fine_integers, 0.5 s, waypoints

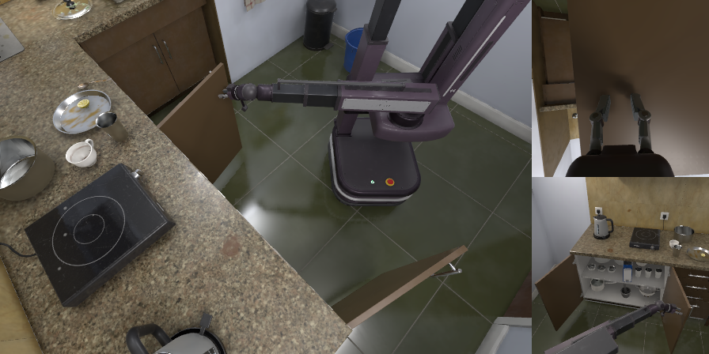R -85 -868 217, -43 -77 -46, 87 -49 1, 28. Camera 873 -586 1171, -46 -5 -89, -3 100 -4
-8509,-86790,21682,19978,11661,-12043,2816

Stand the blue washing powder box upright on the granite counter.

11171,-85002,22155,15961,14984,-9912,2817
